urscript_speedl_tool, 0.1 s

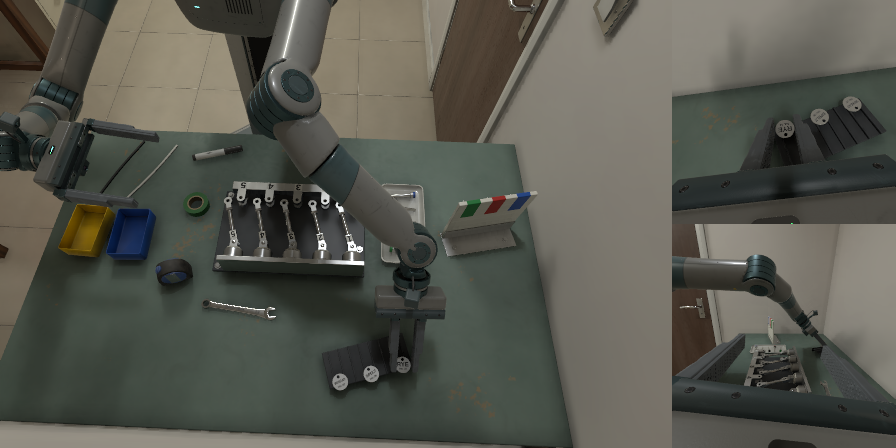R -362 631 432, 99 7 -12, -13 12 -98, 128. L 143 857 113, -1 71 -70, -100 0 2, 31. Base. Camera 1711, 1 89 45, 100 -1 0

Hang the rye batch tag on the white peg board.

speedl(in_tool([0.000, 0.000, 0.000, 0.00, 0.00, 0.00]), a=5) # right
rq_move(0) # right
speedl(in_tool([0.086, -0.017, -0.147, 0.00, -0.09, 0.62]), a=5) # left
rq_move(198) # left
set_base([0.000, 0.000, 0.00])
